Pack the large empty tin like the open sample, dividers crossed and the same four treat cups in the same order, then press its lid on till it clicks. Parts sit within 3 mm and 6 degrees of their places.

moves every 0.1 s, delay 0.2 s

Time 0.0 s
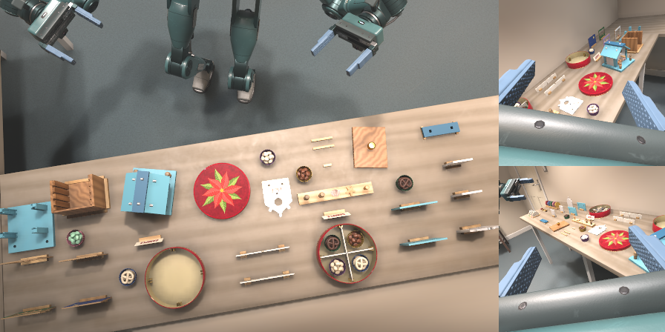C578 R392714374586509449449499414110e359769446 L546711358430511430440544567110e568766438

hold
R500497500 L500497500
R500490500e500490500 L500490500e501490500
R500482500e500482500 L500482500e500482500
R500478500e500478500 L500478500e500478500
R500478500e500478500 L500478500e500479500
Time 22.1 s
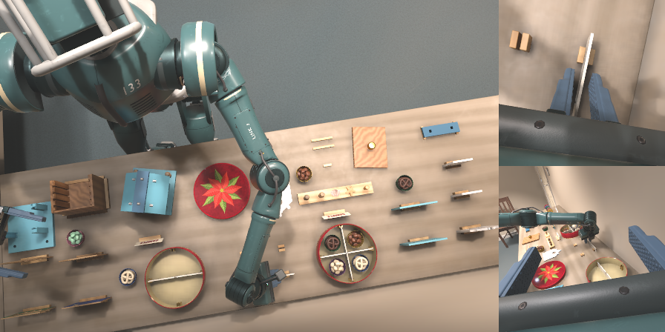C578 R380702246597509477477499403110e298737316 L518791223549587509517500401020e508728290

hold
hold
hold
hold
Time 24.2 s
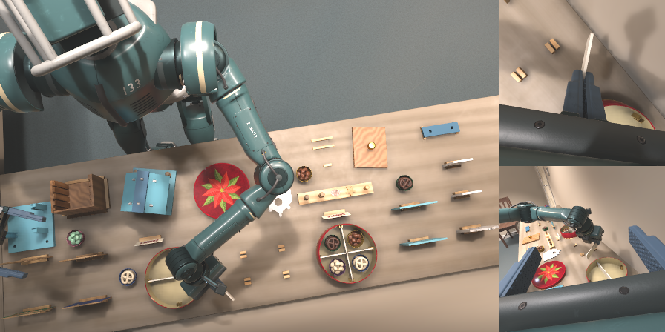C578 R380702246597509477477499403110e298737316 L472771217533587462424500435002e509722288

L454505496500525500500
L456505496500524501500
L464505497500520501500
L473505498500514500500
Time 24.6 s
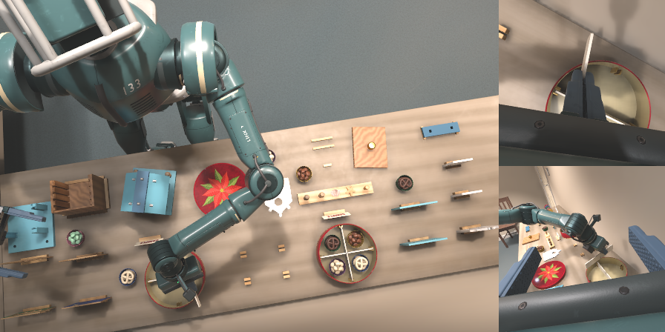C578 R380702246597509477477499403110e298737316 L452773216517587453406501467002e502723285

L485503499500508500500
hold
hold
hold
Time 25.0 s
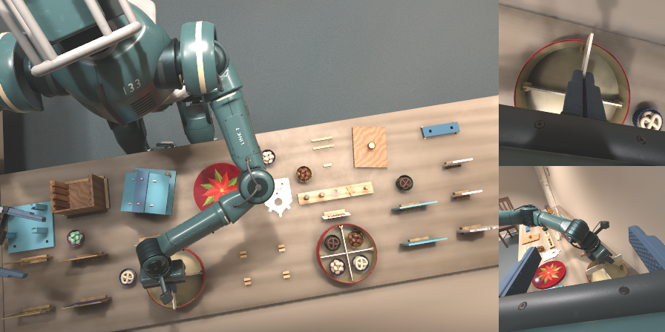C578 R379702246597509477477499403110e298737316 L442775215508587451401500485002e500724284

hold
L501507500499499500500
L501515500
L501519500
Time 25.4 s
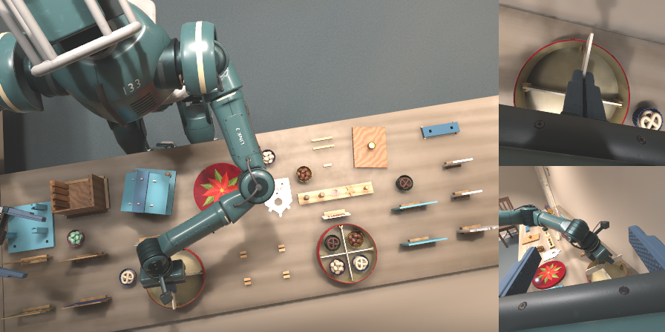C578 R380702246597509477477499403110e298737316 L442776215508587451401500484002e500724284

L500519499
L499520500500500501500
L500520500
L500520500
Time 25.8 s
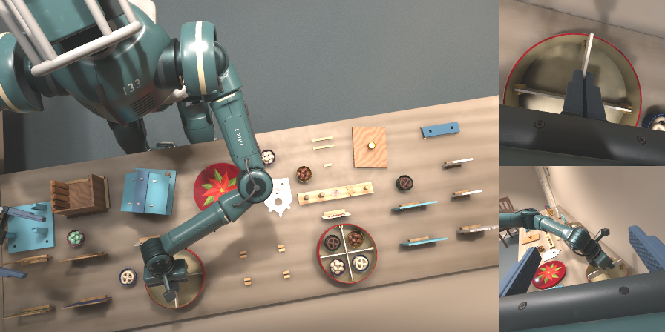C578 R380702246597509477477499403110e298737316 L442784215508587450401500484002e499728285

L500517500
L500510501
hold
hold
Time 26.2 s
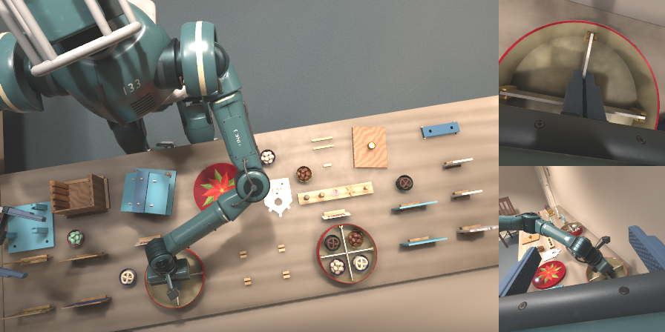C578 R380702246597509477477499403110e298737316 L442791215507586450401499484002e497731286

hold
hold
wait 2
L500503500500500500518
hold
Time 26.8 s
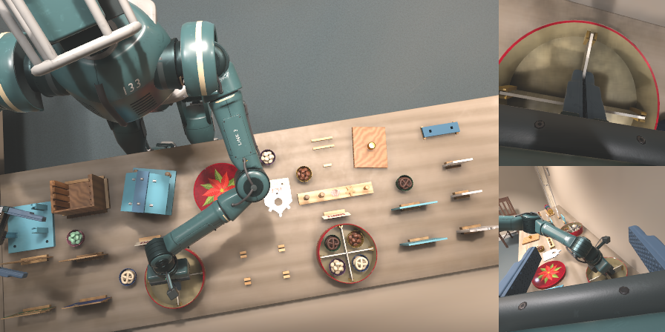C578 R380702246597509477477499403110e298737316 L442791215508586450401499484002e497731286

hold
hold
L500496500
L501487500
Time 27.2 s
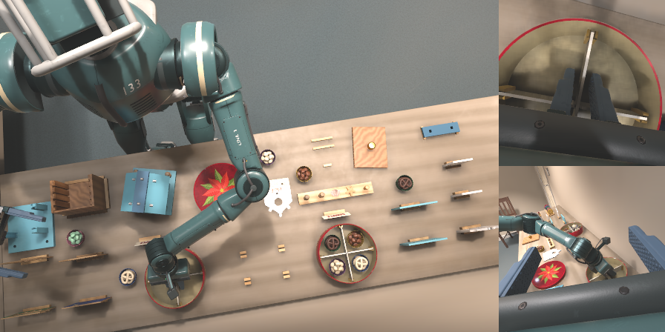C578 R380702246597509477477499403110e298737316 L442792215507586450401499484020e497732286

L501478500500500500540
L501474501500500500540
L504474502500499500540
L516473507500497500540e517484501
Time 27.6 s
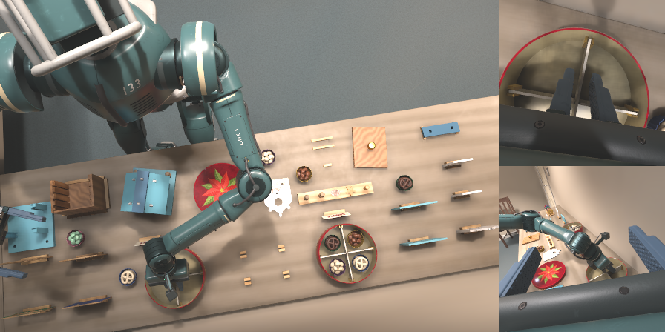C578 R380702246597509477477499403110e298737316 L443783215507586450401499484030e499728286

L530473513501494500534e527484507
L540479518501493500500
L546485520500493500500
L549491522500494499500
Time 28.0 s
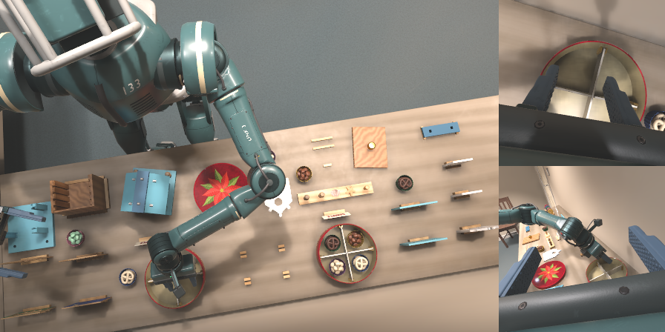C578 R380702246597509477477499403110e298737316 L454772220511587451403499477066e510722289

L549493522500494499500
L549495522500493500500
L549497522501493500500
L549499523501493500500
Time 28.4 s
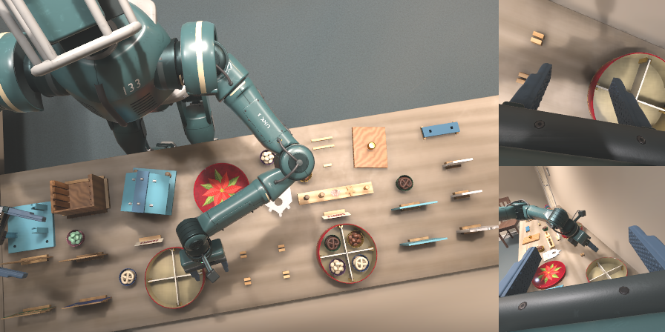C578 R380702246597509477477499403110e298737316 L476769230516586452406499467073e527720301

L548499522500493500500e528487535
L549499522500493500500
L549499522500493500500
L549501523501493500500
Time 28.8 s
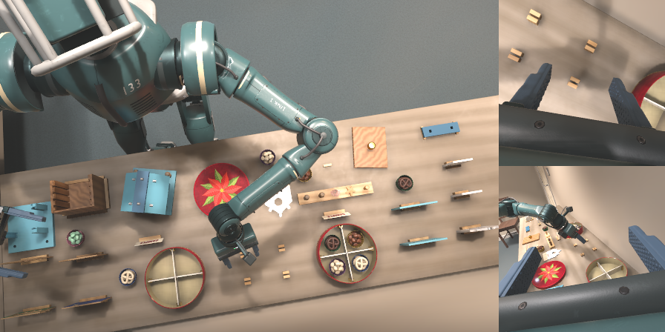C578 R380702246597509477477499403110e298737316 L498768239521586454410499457073e540715317

L549501523501494499500
L548501522500494499500
L549502522500493500500
L549502522500493500500
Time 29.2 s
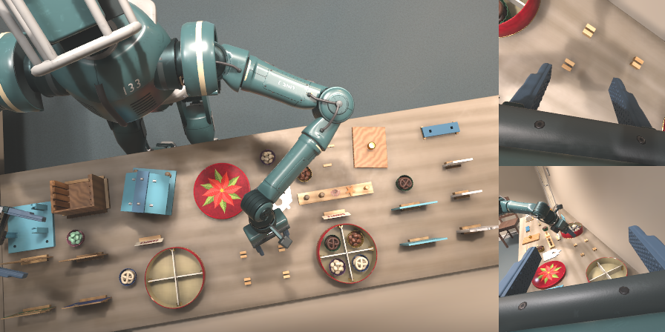C578 R380702246597509477477499403110e298737316 L520768249526587457414500449073e548709334

L549502523500493500500
L549502523500493500500
L549503523500493500500
L549503522500493500500
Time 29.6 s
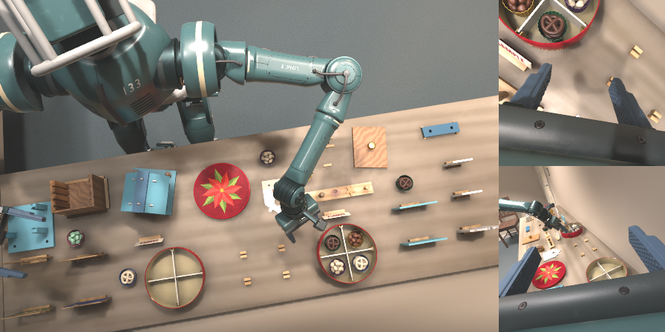C578 R380702246597509477477499403110e298737316 L542769259530587460420499440073e551703349

L549503523501494499500
L548503523501494499500
L548504523500493500500
L549504523500493500500
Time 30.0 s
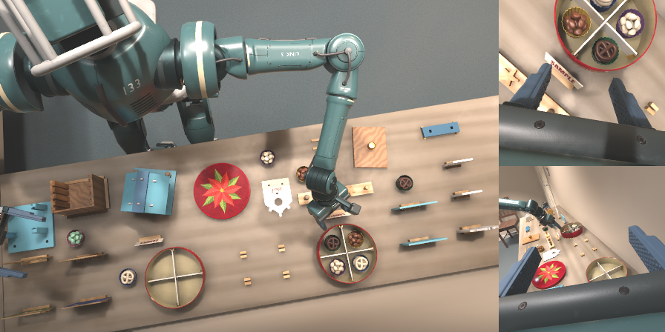C578 R380702246597509477477499403110e298737316 L564770269534587463426500432073e550697359

L549504523500493500500
L548504522500493500500e499498509
L548504522500493500500e499500505
L548504522500494500500e500501501
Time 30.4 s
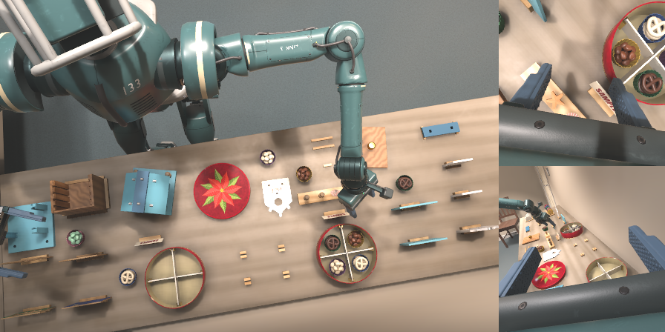C578 R380702246597509477477499403110e298737316 L586772279537587467434500425073e550695363

L548505523500494499500
L548505523500493499500
L546506522501493500500
L538504518500495500500
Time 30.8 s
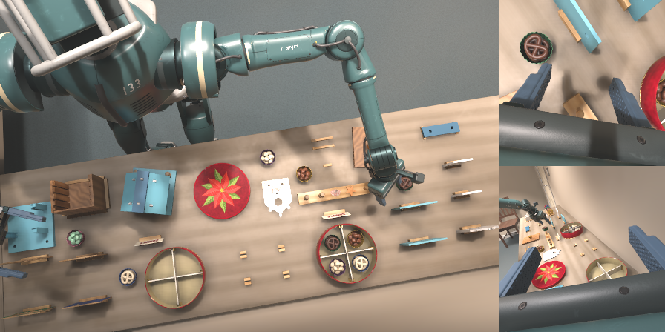C578 R380702246597509477477499403110e298737316 L607774288541587471442500418073e550695363

L528503513500496500500
L515501507
hold
hold
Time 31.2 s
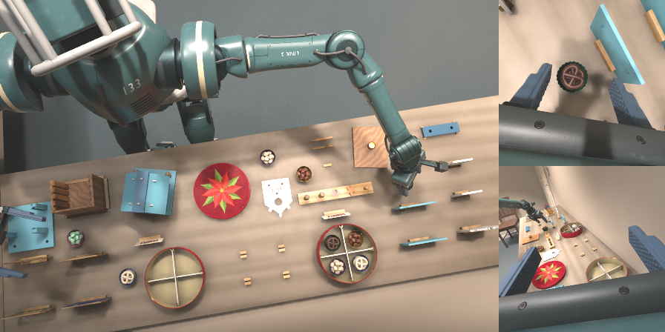C578 R380702246597509477477499403110e298737316 L620776294542587474447500415073e550698359

L500502501500500499497
L501511503500500499496
L501520503500500500497
L502523502
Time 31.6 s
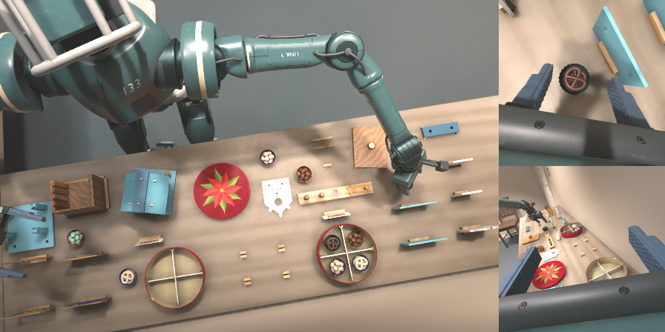C578 R379702246597509477477499403110e298737316 L620778295543587474447500415069e550698358

L503522501500500500497
L503521499
L503518498
L502510499
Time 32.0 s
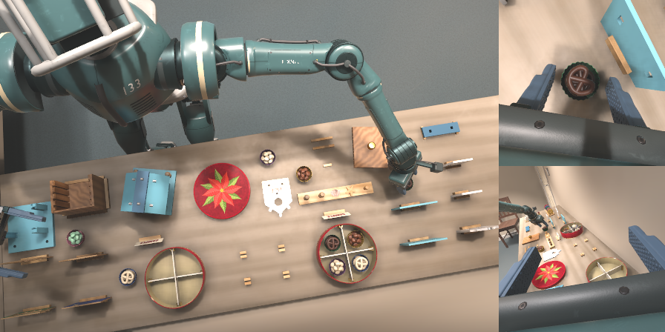C578 R380702246597509477477499403110e298737316 L621787295543587474447500415064e551702354

hold
hold
L500500500500500500497
L500500500500500500496
hold
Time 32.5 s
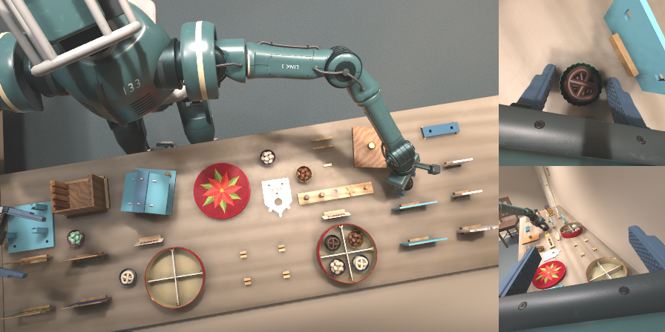C578 R380702246597509477477499403110e298737316 L622790294543587474447500415064e551704352

L500500500500500500497
hold
L500500500500500500497
hold
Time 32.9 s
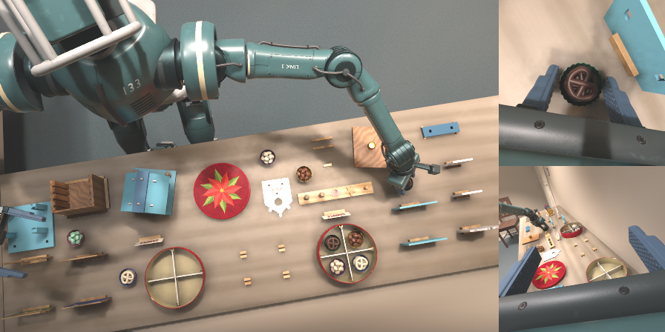C578 R380702246597509477477499403110e298737316 L622790294543586474447500415057e551704352

L500500500500500500497
hold
L500500500500500500497
hold
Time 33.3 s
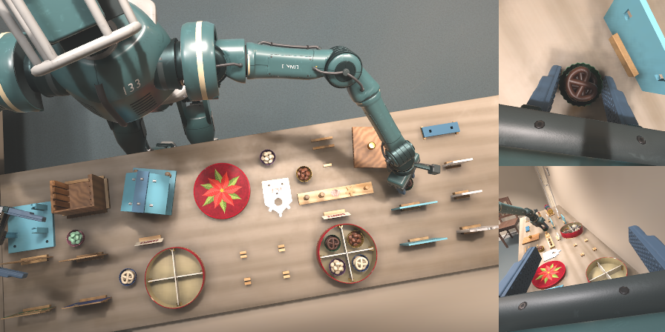C578 R380702246597509477477499403110e298737316 L622790294543586473447500415050e551704352

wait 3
L495487498
L489474494
L477468488
L466470483
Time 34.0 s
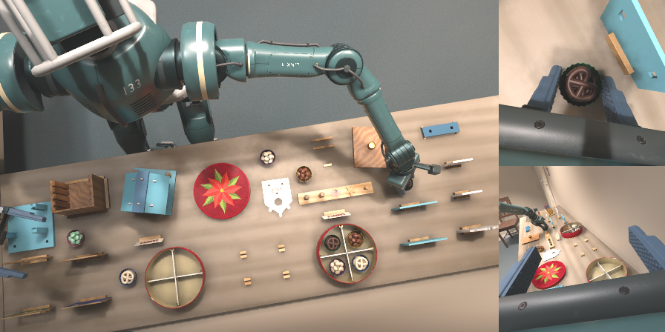C578 R380702246597509477477499403110e298737316 L619785293543587474447500415050e551701355

L459475479500501500500
L455481477
L453486476
L453489476
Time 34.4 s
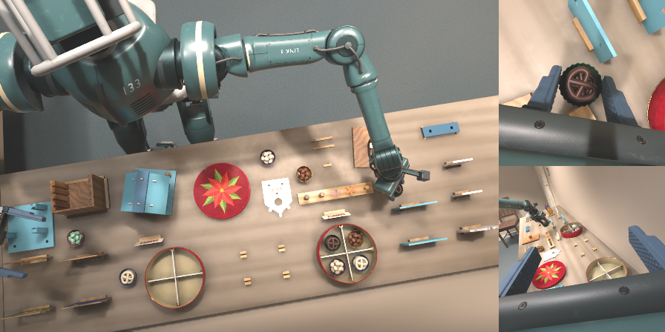C578 R380702246597509477477499403110e298737316 L602773285543586473446500416050e550695362

L452491476500501501500
L452492476
L452494476
L451495475500501500500
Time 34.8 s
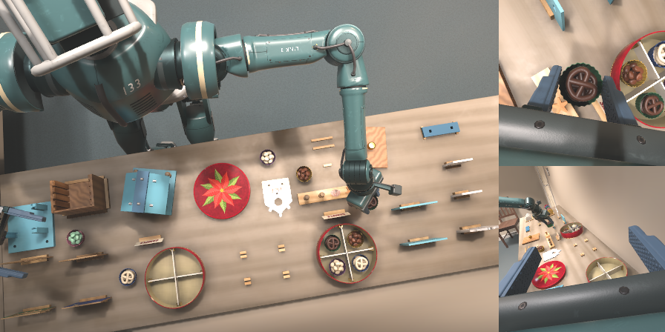C578 R380702246597509477477499403110e298737316 L580769275542587473446500416050e550696360

L451496475
L451497476
L451497476e500514471
L452498476e498512468
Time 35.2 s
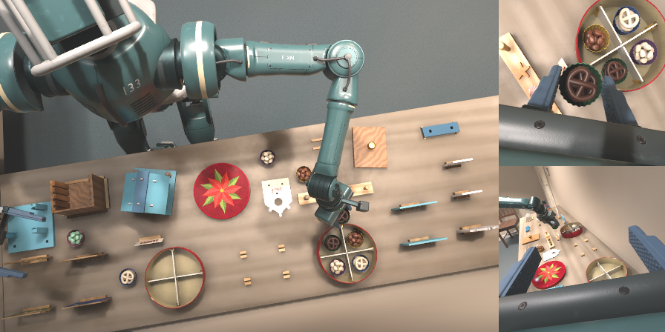C578 R380702246597509477477499403110e298737316 L559767264542587473445500416050e551702350

L451499475500501500500
L451500476
L451500476500501500500
L452501476
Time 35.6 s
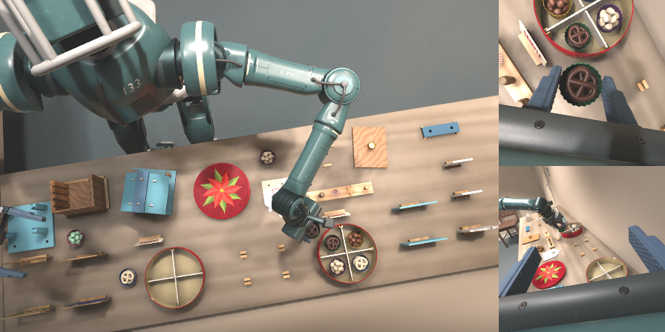C578 R380702246597509477477499403110e298737316 L537766254542587472444500417050e548708335

L452501476
L451502475499501501500e479511458
L451502476
L451503476500501500500
